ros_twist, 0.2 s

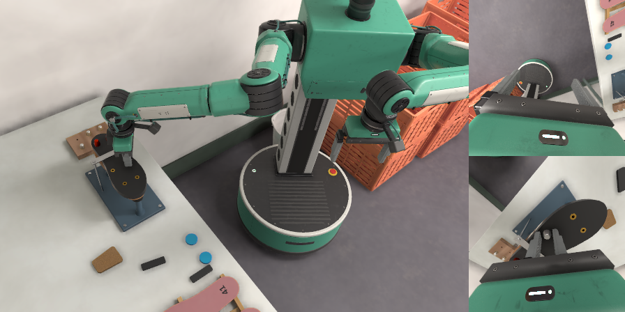R 420 -696 178, 0 0 -100, 100 7 0, 24. L 570 -97 386, 0 0 -100, 0 -100 0, 110. Base. Camera 1189 -475 1125, -64 8 -77, 3 100 7

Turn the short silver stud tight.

right_twist: {linear: {x: -0.002, y: 0.001, z: 0.003}, angular: {x: 0.01, y: 0.02, z: 2.08}}
right_gripper: {position: 0.024}
left_twist: {linear: {x: 0.000, y: 0.000, z: 0.000}, angular: {x: 0.00, y: 0.00, z: 0.00}}
left_gripper: {position: 0.110}
cmd_vel: {linear: {x: 0.000, y: 0.000}, angular: {z: 0.00}}
